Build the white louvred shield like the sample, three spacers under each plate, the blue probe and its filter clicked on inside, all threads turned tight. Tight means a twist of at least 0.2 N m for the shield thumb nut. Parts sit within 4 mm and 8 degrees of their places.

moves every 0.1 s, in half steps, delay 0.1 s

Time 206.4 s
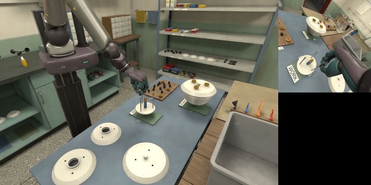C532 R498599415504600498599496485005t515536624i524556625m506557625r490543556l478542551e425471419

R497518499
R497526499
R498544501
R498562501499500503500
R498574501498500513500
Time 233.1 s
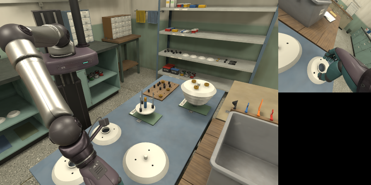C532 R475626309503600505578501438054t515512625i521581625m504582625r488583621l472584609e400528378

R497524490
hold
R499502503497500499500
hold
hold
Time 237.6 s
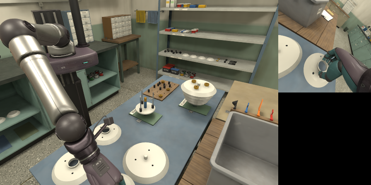C532 R478624315504600504575499434039t515518624i521572625m504572625r488566622l472568609e403520380

R529436624501498502500t502521496i500486497
R529440626m500495499
R530446628503496501500
R530448628
R528452629
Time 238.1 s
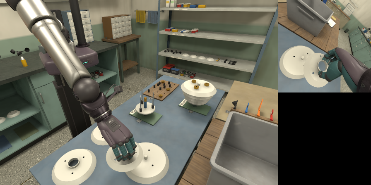C532 R485609343504600504576500435039t515519624i522573626m504572625r488566622l472568609e413491395

R529454631500498500500
R530458633
R532460632500496500500t502517497i499488497m500496499
R532464632t501514498i499489498
R530466633
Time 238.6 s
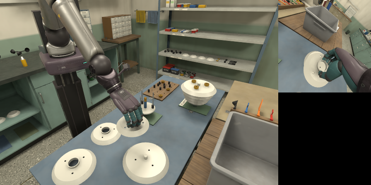C532 R491601368504600504577500436039t515518624i521573626m504572625r488566622l472568609e423478410

R531468634500498500500m500497499
R529472635
R531474634500496500500
R531480634
R531486634
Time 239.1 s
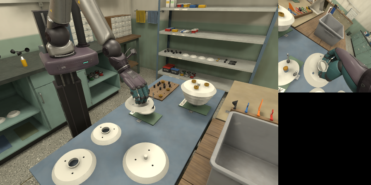C532 R498594396504600504578499438039t515518624i521572626m504572625r488566622l472568609e434468435

R528496629501498502500
R523510609
R516526581500498500500
R509536543
R502536520
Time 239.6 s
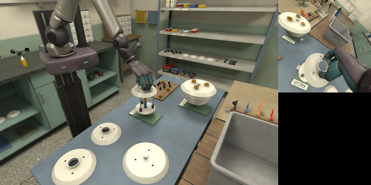C532 R504595421503600504579500439039t515518624i521572626m504572625r488566622l472568609e441467458

R499524505
R498512501
R498502501
hold
hold
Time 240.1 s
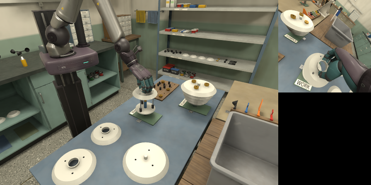C532 R505600423503600504579500439039t515518624i521572626m504572625r488566622l472568609e445470458

hold
hold
hold
hold
R495498499
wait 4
R497500499
R499504498500498500500
R499508498
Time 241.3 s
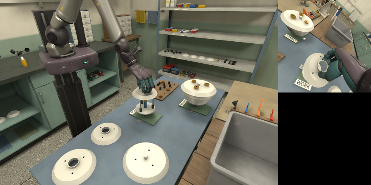C532 R505600423503600504580500439039t515518624i521572626m504572625r488566622l472568609e445470458

R499510498
R498510501
R498510501
R498508501
hold
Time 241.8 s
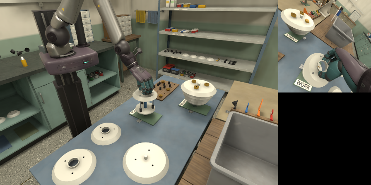C532 R505602423503600504580500440039t515518624i521572626m504572625r488566622l472568609e447472457

hold
hold
R496508500
R496520500
R496534500
R498544501
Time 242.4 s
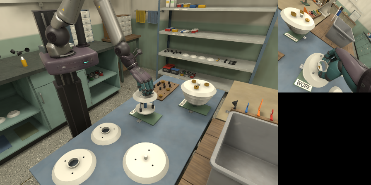C532 R505604423503600504580500440039t515518624i521573626m504572625r488566622l472568609e448473456

R498550501
R498552501e539540492
R496552500e539542492
R496550500
R496544500
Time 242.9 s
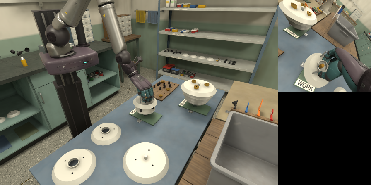C532 R505615423503600504580500440039t515518624i521573626m504572625r488566622l472568609e455480453

R498534501
R497520502
R498508501
hold
hold
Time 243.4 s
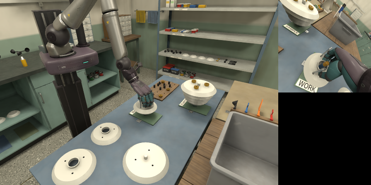C532 R505621423503600504580500440039t515518624i521572626m504572625r488566622l472568609e460486452

R497500499t501512498i500491498
Rt500504500i500497500m500499500
Rt500499500i500501500m500501500r500501500l500501500
Rt500497500i500503500m500503500r500503500l500503500
Rt500496500i500505500m500506500r500506500l500506500
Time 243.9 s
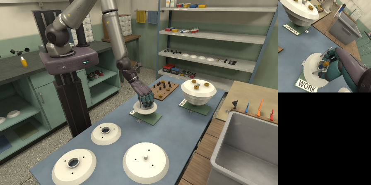C532 R505621423503600504580500440041t515516625i521573626m504572625r488567622l472568609e460486452

Ri500506500m500507501r500512500l500512500
Rt500499500i500506500m500507501l500511500
Ri500503500r500506500
Rt500499500i500502500m500507501r500504500l501504500
R498490501t500499500
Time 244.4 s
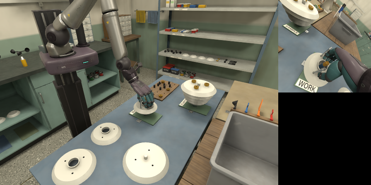C532 R505621423503600504580500440051t515513625i521581626m504578625r488579622l472581610e460486452

R498476501i500500499m500506501
R498450501m500503500
R496426500m500498500
R496408500m500497500
R496404500m500497500
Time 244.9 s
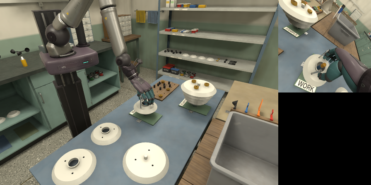C532 R505615423503600504580500440055t515513625i521581625m504584626r488582622l473584610e456481453

R498420501
R498442501
R498468501
hold
hold
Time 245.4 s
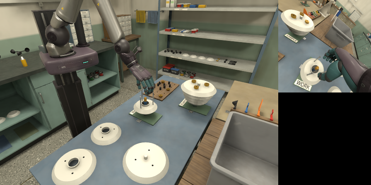C532 R505600423503600504580500440053t515513625i521581625m504581626r488582622l473584610e446470457

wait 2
Rt500498500i500503501m500501500r500499500
Rt500491501i501511502m500507501r500488496l500496500
Rt500482500i502517501m501515501r501466479l503474494
Rt500479498i502516499m502521499r502462460l507456474
Ri501513498m502517499r502477455l506464457
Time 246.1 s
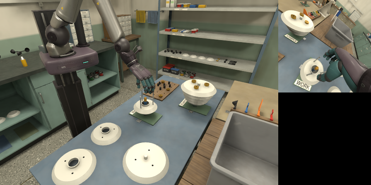C532 R505599423503600504580500440073t515503626i522593627m504589627r488564615l473574609e445470458

Rt500492498r501492471l502484461
Rr501499489l500499478
Rr500500498l500501494
Rr500500498l501500498
Rr500500498l501500498
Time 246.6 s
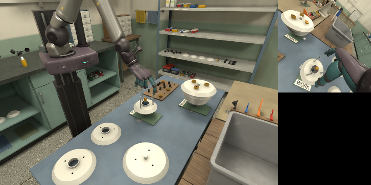C532 R505599423503600504580500440096t515488623i523605624m506606626r490540569l479538562e445470458

Rr500500498
Rr500500498
Rr500500498l500501499
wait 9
R497492511500496500500t500504502i500497501m500498500
R501488525500492500500t500517502i500485501m500489500
R503494558498484501500t500513502
R509506587498476501500t500511500i500490499m500489499
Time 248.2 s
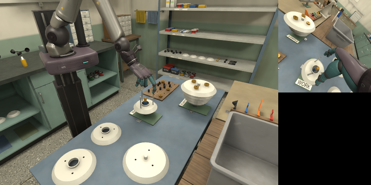C532 R505598425503600505581500442085t515496624i523595626m506599626r490540567l479539559e445469458

R511522616498470501500i500490500m500489500
R514534628498466501500i500488500m500488500
R514544633497466502500t500503498i500488500m500488500
R514550633497464502500t500510500i500488500m500488500
R513556631497466499500t500512500i500488500m500488500
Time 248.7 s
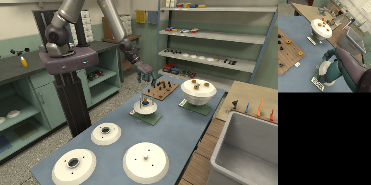C532 R509605450501600503592500462058t515506624i523577625m506581625r490540567l479539559e448472468

R514562628497466499500t500512500i500489500m500488500
R512570622497468499500t500510500i500494500m500489500
R512576618498468501500t500510500i500496500m500494500
R509584603498472501500t500511500m500497500
R507584584500478500500t500503499i500497499m500497499r500500499
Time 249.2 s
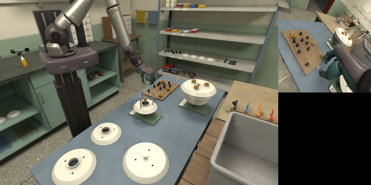C532 R512619476500600501599500485026t515524624i523564626m506565626r490540567l479539559e456482481

R505574553499486498500t500503500i501500500m500499500
R502554527t500505499i500498499m500497499
R498530508t501513497i499495499m500494498r500500497l500500498
R497512502t500502500i500499500m500499500r500501500l500499500
Rt500497501i500503501m500503501r500500501l500500501
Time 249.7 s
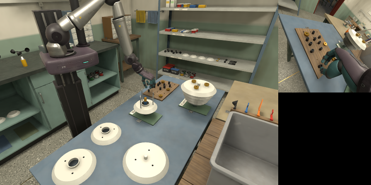C532 R513632485500600500600500493010t516535623i523560624m506560624r490540565l479539558e463495487

hold
hold
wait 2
R499508498e505510504
R502518499t500505500i500495500m500495500e509520504
R502528499e514528504
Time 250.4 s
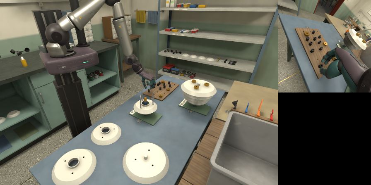C532 R513633485500600500600500493018t515530624i523564626m506563625r490540566l479539560e464495488

R502528499i500494500m500495500e514528504
R497520499t500504500i500496500m500496500e509520504
R497508499t499500500i500499500m500499500e505510504
Rt500504499i500498499m500498499r500500499l500500499e501504502
Rt501509497i499496498m500497498r500500497l500500497
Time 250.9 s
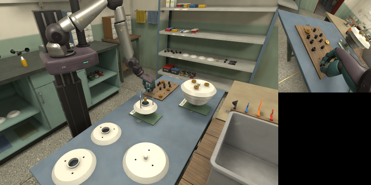C532 R513637485500600500600500493008t515534624i523557626m506558625r490540566l479539560e466500488

Rt501510497i499495498m500496498l501500497
Rt501509497r500500497
R497492499t501509497i499495498m500495498r500500497l501501498
R498480501r500500497l501500498
R498458497r500500497l500500498
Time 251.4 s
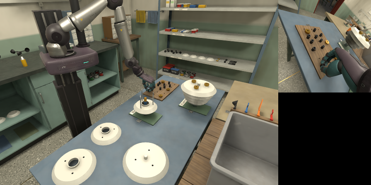C532 R513637485500600500600500493005t515537624i523557625m506557625r490540562l479540556e466500488

R496430489500502500500t501509497r500500497l500500498
R492408470500508500500
R487396445500518500500r500501498l500501498
R481400423500526500500
R477408407500530500500
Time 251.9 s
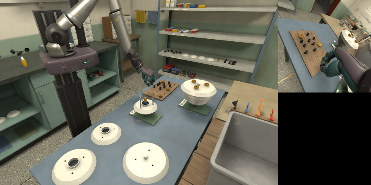C532 R512621479500600500599500487005t515537624i523557625m506557625r490540558l479540553e459487485

R474418395500534500500r499501499l500501499
R475426388499536498500
R473434384499538498500
R471440381499538498500r500501499
R472446378499540498500
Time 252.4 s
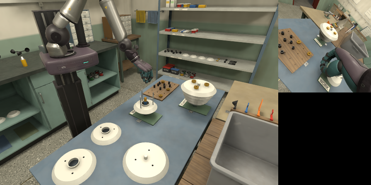C532 R507603454501600500592499460005t515537624i523557625m506557625r490541557l478542552e446472478

R471452376499540498500
R471460374499542498500
R470468372497542499500
R471480376497540499500
R474498386497536499500
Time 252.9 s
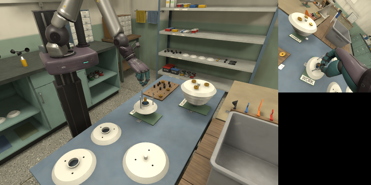C532 R501595427502600499576498435005t515537624i523557625m506557625r490542556l478542551e443469473

R479514411497528499500
R485526446500518500500
R491526475
hold
hold
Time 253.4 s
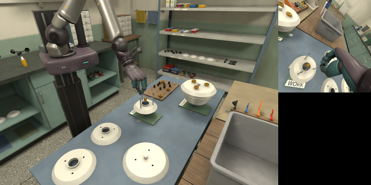C532 R498599415502600498566497425005t515537624i523557625m506557625r490542556l478542551e447472469

hold
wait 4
R498502501497500499500
R498508501
R498514501
R498520501
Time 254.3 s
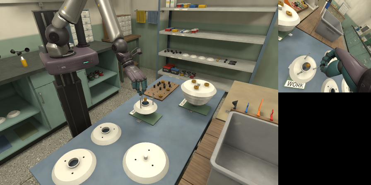C532 R499600415502600497566497425005t515537624i523557625m506557625r490542556l478542551e449473469

R497536499
R497556499
R497574499
R498582501e557562483
R496572500e550558487
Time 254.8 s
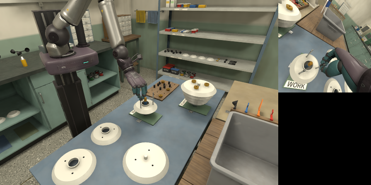C532 R499611415502600497566496425005t515537624i523557625m506557625r490542556l478542551e457481465

R497554502e537546493
R496530500e519526494
Re508512498
hold
hold
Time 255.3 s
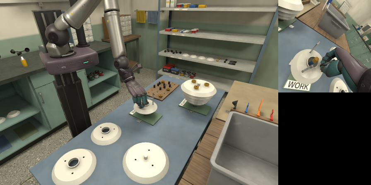C532 R499620415502600497566496425005t515537624i523557625m506557625r490542556l478542551e462487464

Ri500496499r500501499l500500499
Rt500504499i500498500m500498499r500501500
Rt500499500i500501500m500501500r500499500l500500501
Rt500497500i499502500m500503500r500499500l500500501
Ri499503500
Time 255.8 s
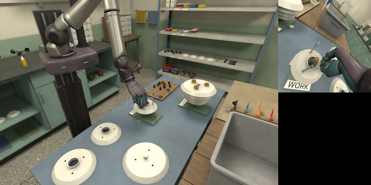C532 R499620415502600497566496425007t515535624i524558625m506558625r490542556l478542551e462487464

Ri500502500
Rt500499500i500502500m500503500r500500501
R498490501t500497500i500503500m500504500r500499504l500500502
R498476501i500503500r500499503l501498505
R498446501t500497501r500499506l501499503
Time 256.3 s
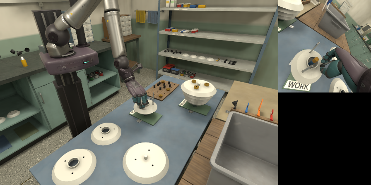C532 R499619415502600497566496425015t515532624i523562625m506563625r490541559l478541553e462487464

R497418499l501498504
R496402500i500501500r500499503
R498400504r500500502l501499503
R507420524500494500500r500500502l500500502
R523442552501488502500
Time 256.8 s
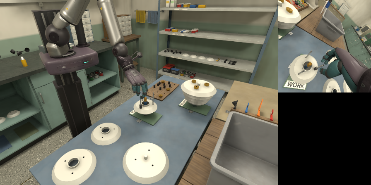C532 R499602416502600497566496425019t515530625i523564625m506563625r490540564l479539558e452476468

R537472585501478502500r500500501
R550494607501472502500
R554514621500468500500
R556526627500466500500
R556534627500466500500
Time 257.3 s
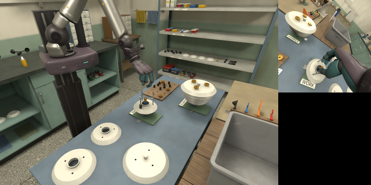C532 R508599435502600498578497438019t515530625i523564625m506563625r490540566l478539559e447473480

R556538627503468501500
R555542625503468501500
R554546623503468501500
R554552621501468502500
R553556620501468502500
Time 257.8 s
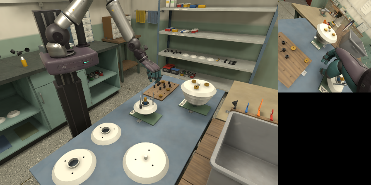C532 R522609464501600499592499461019t515530625i523564625m506564625r490540566l478539559e452482492

R552562618503470501500
R551568614502470499500
R545574603502474499500
R539580588500476500500
R527572563500484500500
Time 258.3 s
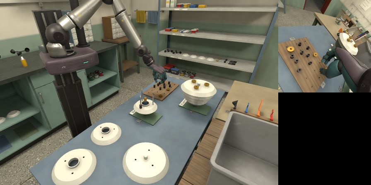C532 R532622485500600500598500479019t515530625i523564625m506564625r490540566l478539559e458493498

R514558536502490499500
R505536513
hold
hold
R498500501
